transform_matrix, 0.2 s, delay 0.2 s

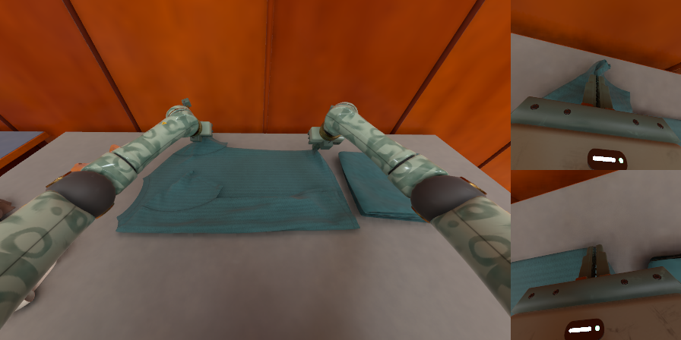R 774 -245 797, 50 0 -87, -1 -100 -1, 4. L 831 216 820, 73 -1 -68, -1 -100 0, 3. Base. Head 0 45. Camera 220 0 1219, 71 0 -71, 0 -100 0
right matrix: 0.867 -0.010 0.499 0.774 -0.013 -1.000 0.002 -0.245 0.498 -0.008 -0.867 0.797; gripper: 0.004
left matrix: 0.679 -0.010 0.734 0.831 -0.006 -1.000 -0.008 0.216 0.734 0.000 -0.679 0.820; gripper: 0.003
base: 0.000 0.000 0.000
head: 0.002 0.787

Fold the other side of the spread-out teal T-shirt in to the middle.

right matrix: 0.861 -0.011 0.508 0.764 -0.014 -1.000 0.003 -0.245 0.508 -0.009 -0.861 0.813; gripper: 0.005
left matrix: 0.690 -0.004 0.724 0.809 -0.002 -1.000 -0.004 0.216 0.724 0.001 -0.690 0.856; gripper: 0.001
